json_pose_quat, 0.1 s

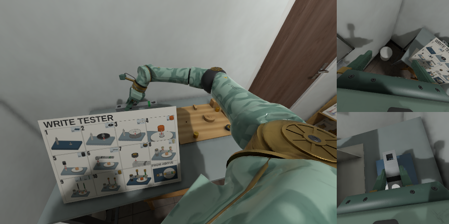R 620 -219 133, 30 52 -80, 87 -50 0, 34. L 320 391 409, 68 -9 -73, -8 -100 5, 110. Base. Head -43 41. Camera 122 -57 501, 56 -52 -65, -68 -73 0
{"right": {"position": [0.620, -0.219, 0.133], "rotation": [0.159, -0.822, -0.473, -0.273], "gripper": 0.034}, "left": {"position": [0.320, 0.391, 0.409], "rotation": [0.038, 0.930, -0.027, 0.364], "gripper": 0.110}, "base": [0.000, 0.000, 0.000], "head": [-0.746, 0.709]}

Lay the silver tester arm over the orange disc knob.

{"right": {"position": [0.620, -0.219, 0.131], "rotation": [0.158, -0.823, -0.473, -0.273], "gripper": 0.000}}
